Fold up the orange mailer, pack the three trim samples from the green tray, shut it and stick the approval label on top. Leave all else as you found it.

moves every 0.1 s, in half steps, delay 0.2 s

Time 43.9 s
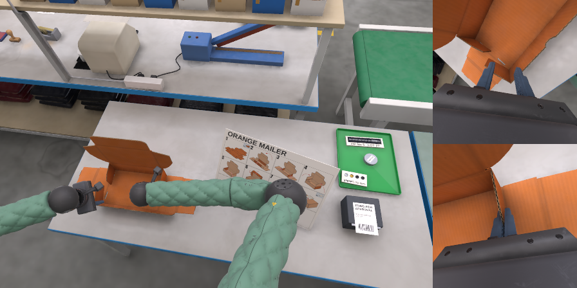C558 R421773373509586550598500482002e534687322 L365751355507591541528538412041e254679270

L494498515504468484500
L493500513502468482500
L493498513502468482500
L495498513504468482500e506520493
L495498513504468482500
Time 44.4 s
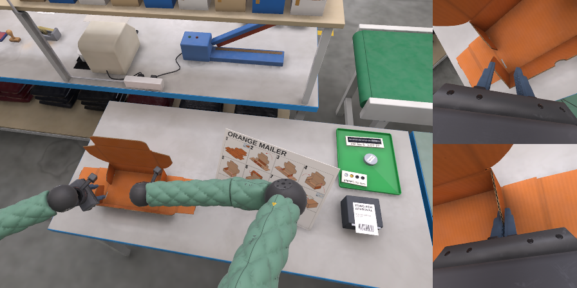C558 R421773373509586550598500482002e534687322 L363752360508589546560533427041e254686266

L495498513502468482500
L495500513502470482500
L494498515504470482500
L493500513503468480500
L493498513503470480500
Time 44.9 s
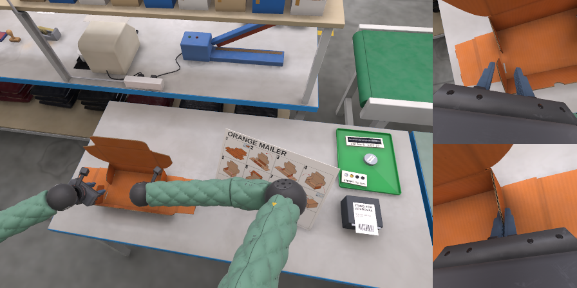C558 R421773373509586550598500482002e534687322 L361752364508586551583522449041e255692263

L495498513503470480500
L495500513504470481500
L496510516506474483500
L498526516506480485500e514530491
L501550521511488488500e518534492
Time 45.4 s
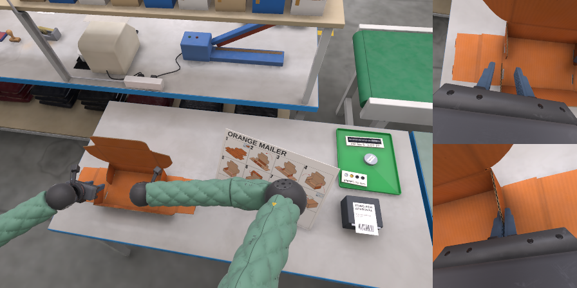C558 R421773373509586550598500482002e534687322 L359752368509583556597506476041e257699258

L503568523513494495490e525542489
L504568517511498498500e526538494
L506550512506500499488
L505530513
L504514517
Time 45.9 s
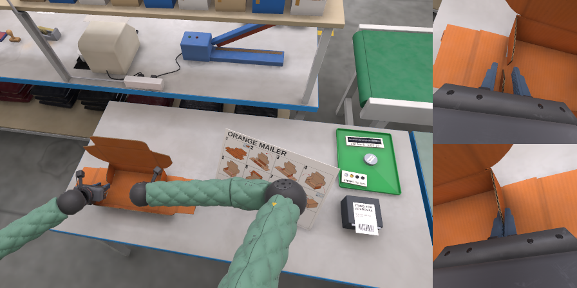C558 R421773373509586550598500482002e534687322 L360767374510577563599500485029e261709255

L504510519
L506512520500500500496
L506512520
L504512517502500500476
L502510511
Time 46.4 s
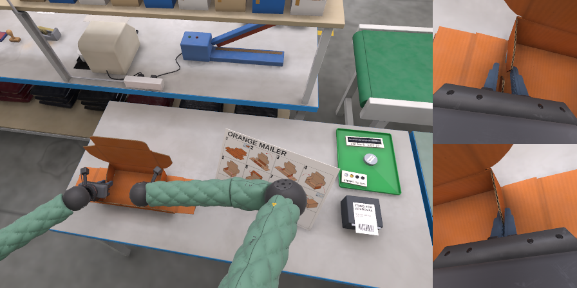C558 R421773373509586550598500482002e534687322 L361771379510578562599500484025e265711259

L499508504504500499500
hold
hold
R504510499
R504506499
hold
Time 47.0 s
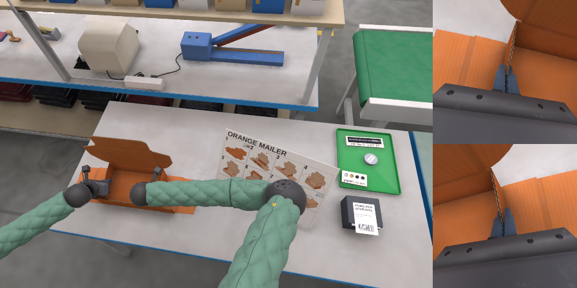C558 R421773373509586550598500482002e534687322 L361771381510578562599500484003e266711259

hold
R502494498498500502523
R500482498498500502533
R489468502
R477462503498500500511
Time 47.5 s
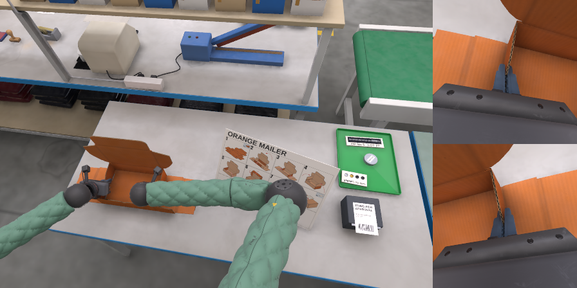C558 R422773373509586550598500483008e535687322 L361771381510578562599500484003e266711259

R463474510e464494523
R458490515500496500500e455498525
R454496520502496498500
R460496524504500499500
R466496525506500499500
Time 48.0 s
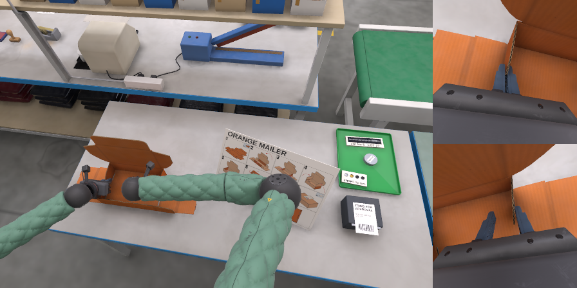C558 R414766375508587549599500484041e529685326 L361771381510577563599500484003e266711259

R475498527508500500500
R481498529
R489492522502500500486e479494512
R495464493494498501500
R502438464485498503483
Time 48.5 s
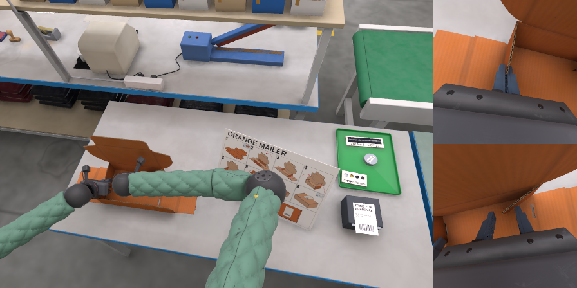C558 R406766383509584553599500484041e520687329 L361771381510577563599500484003e266711259

R513438442481500504500
R524454430481500504495e535482492
R534478422481500504500e540488485
R542492415479500503496e546498478
R547500410479500503500e549502472
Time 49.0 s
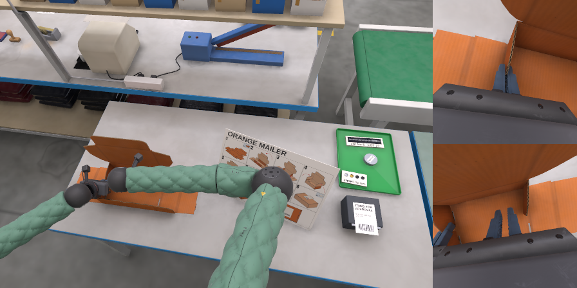C558 R408754373506590542599500484013e526681329 L361771381510577563599500484003e266711259

R547500410479500503500e550502470
R547498410479500503500e550500468
R547502410479500501492e550500468
R540512425483500502500e539504472
R531526444485502503500
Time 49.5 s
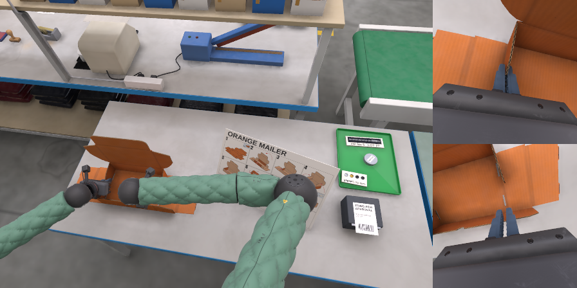C558 R420753349503597524599500485008e541680321 L361771381510577563599500484003e266711259

R522550476
R513566507496500499500
R513546534494500501500
R517518551491500502500e499492504
R510500556491500502500e493484513
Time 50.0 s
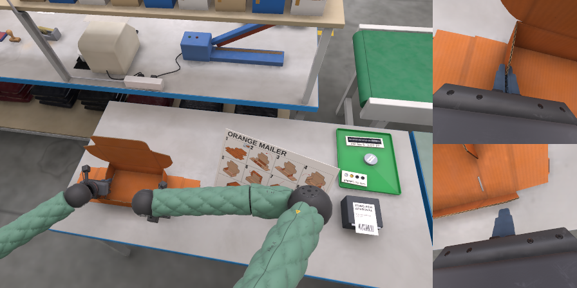C558 R428764339502599514599500484000e548684315 L361771381510577562599500484003e266711259

R498500555489500502500
R479500555487500501500
R463502553485500501500
R452504538485500501500
R447504525487500501500
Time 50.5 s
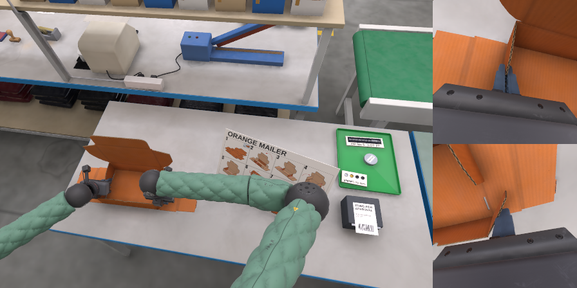C558 R428766354500600503599500484000e545682318 L361771381509577563599500486003e266711259

R447504508489500502500e442514528
R443502497491502502500e445514524
R448502484e453516518
R458500476
R469496472
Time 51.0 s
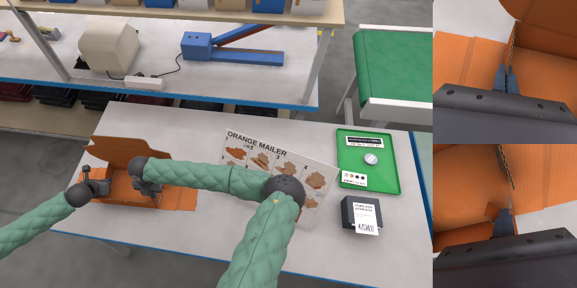C558 R414766359499600491599500484000e532685325 L361771381509577563599500486003e267711259

R476490472
R491470488
R503448503
R508436510
R508440510
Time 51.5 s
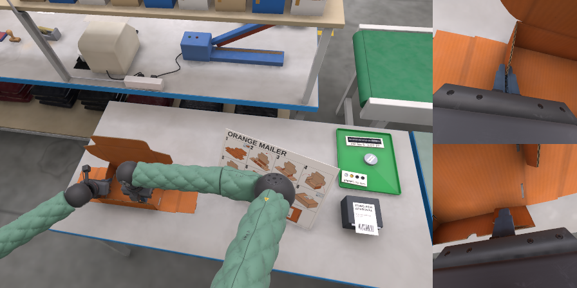C558 R407764354499600491599500484000e527686326 L361771381510577563599500484003e266711259

R505464505
Re494492507
hold
hold
hold
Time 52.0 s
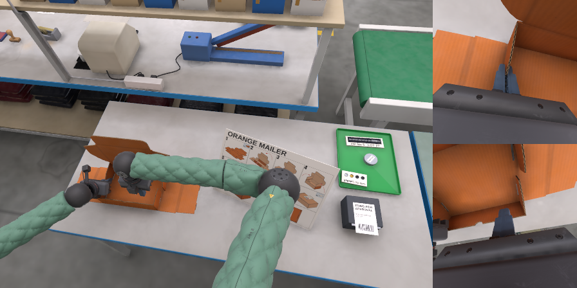C558 R408753356499600491599500484000e529681328 L361771381510577563599500484003e266711259

hold
hold
R501498496
hold
hold
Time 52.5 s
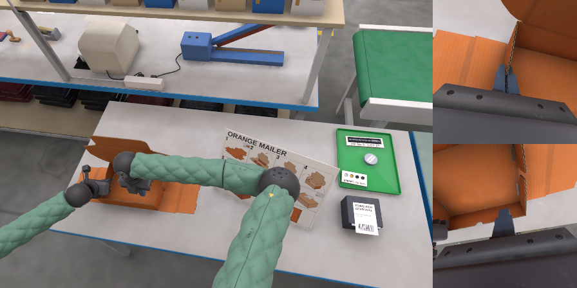C558 R408753356499600491599500484000e529680328 L361771381510577562599500484003e266711259

hold
R510498490509500498500
R523498481519500496500
R533496473528500496500
R538498468532500495500
R542498469534500494500 L500508498503500497500
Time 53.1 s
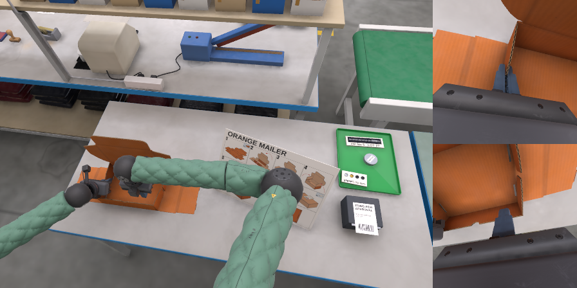C558 R412753353500600501599500484000e534680325 L361771381510577562599500484003e266711259

R542498469534500494500 L498508498502500490500
R542498469534500494500 L498508498501500486500
R541502466534500494500 L498508498500500484500
R542510469532500495500e525506479 L498508498500500484500
R544522471530500495500 L498508498501500486500
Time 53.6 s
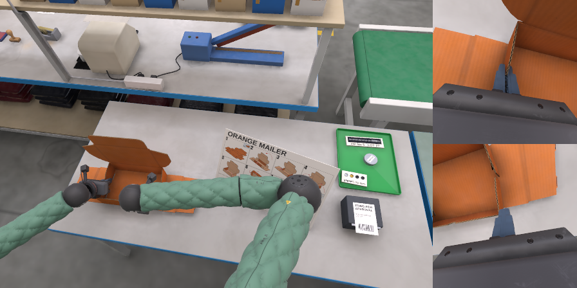C558 R422753346505595530599500484000e543680320 L361771381514577562599494485003e265711258

R546540478526500496500 L498508498
R548556480522500495500
R548564486519500496500e521524470
R542562495515500497500e518518475
R532548512511500498500e512510484
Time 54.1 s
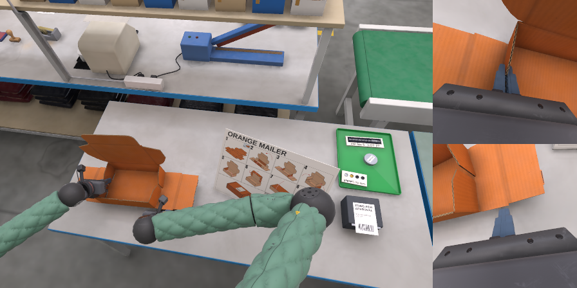C558 R435762339509584554599500484000e551684312 L361771381521577561598486485003e264711256

R520530527
R513514540
R509504541
R511494523
R513482505
